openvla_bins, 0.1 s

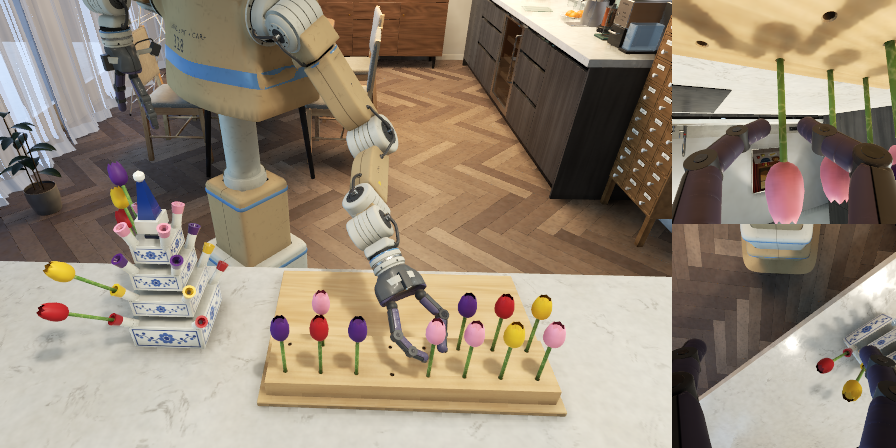R -439 -244 1004, 0 82 58, 73 39 -56, 126, tips 0 -74 146, 0 74 147. L 158 207 754, 41 85 -34, 89 -27 38, 22, tips 0 19 146, 0 -19 147. Base. Camera 714, 0 -82 -57

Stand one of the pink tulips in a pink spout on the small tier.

128 128 128 128 128 128 255 128 128 128 128 128 128 128 128 128 128 128 128 30 128 126 128 128 130 128 128 128 128
